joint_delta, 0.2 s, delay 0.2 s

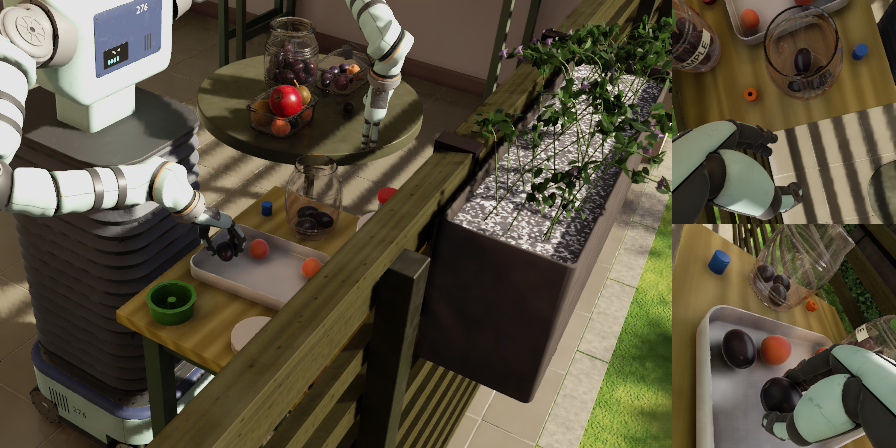R joints 47 61 -66 119 59 -52 41, 411 -137 53, -1 -1 -100, 66 75 -1, 29, tips 13 34 104, 17 76 108, 3 74 106. L joints 100 50 -99 72 139 -101 14, 522 242 220, -42 60 -68, -36 58 73, 50, tips 13 -38 102, 19 -101 98, 3 -99 104. Torso joints 269. Base. Camera 1127 -1040 939, -37 73 -58, 86 50 8

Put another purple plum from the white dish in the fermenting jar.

R648484505540665337603485t500507498i499496501m501496500 L500500500499500500499501t501499500i500500500m500500500 B500500500
